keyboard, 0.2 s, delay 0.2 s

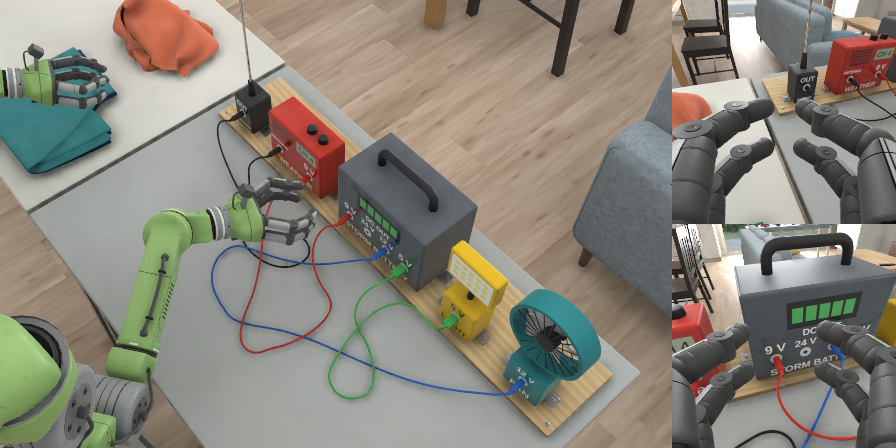R -65 1157 840, 89 23 40, 41 1 -91, 49, tips 18 -33 147, 18 33 147, -18 33 147, -18 -33 147. L -488 1137 1144, 91 28 31, 33 0 -94, 15, tips 18 16 147, 18 -16 147, -18 -16 146, -18 16 147. Base. Camera 1331, 0 82 57, 100 0 0

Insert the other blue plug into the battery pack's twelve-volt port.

esc
